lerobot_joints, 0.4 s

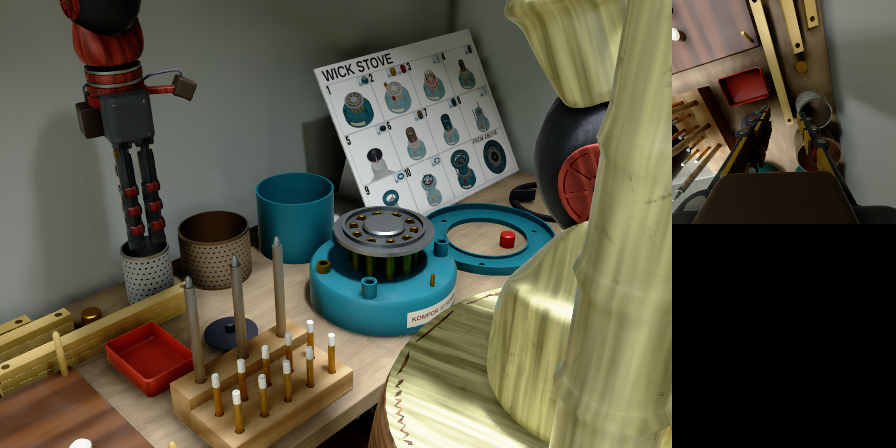R joints 0 24 24 91 -1 41 -71, 623 -5 155, -1 -1 -100, 95 -32 -1, 40. Torso joints 266. Camera -80 435 564, 57 -68 -46, -77 -64 -1
{"j1.pos": 0.4, "j2.pos": 24.3, "j3.pos": 23.6, "j4.pos": 90.9, "j5.pos": -0.6, "j6.pos": 41.3, "j7.pos": -71.4, "grip.pos": 30, "t1.pos": 265.8}

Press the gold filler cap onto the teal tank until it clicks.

{"j1.pos": -4.6, "j2.pos": 35.4, "j3.pos": 23.1, "j4.pos": 81.0, "j5.pos": -0.5, "j6.pos": 39.9, "j7.pos": -78.2, "grip.pos": 30, "t1.pos": 265.8}
